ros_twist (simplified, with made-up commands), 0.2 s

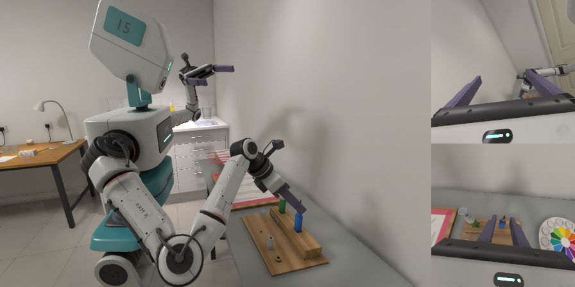R 577 -169 992, 66 9 -75, 14 -99 0, 38. L 344 116 1392, 59 -80 -7, -77 -54 -35, 128. Base. Camera 343 -720 1374, -2 95 -30, 100 1 -4

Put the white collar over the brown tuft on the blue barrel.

right_twist: {linear: {x: -0.077, y: -0.009, z: 0.006}, angular: {x: -0.16, y: 0.34, z: 0.27}}
right_gripper: {position: 0.038}
left_twist: {linear: {x: 0.000, y: 0.000, z: 0.000}, angular: {x: 0.00, y: 0.00, z: 0.00}}
left_gripper: {position: 0.128}
cmd_vel: {linear: {x: 0.000, y: 0.000}, angular: {z: 0.00}}
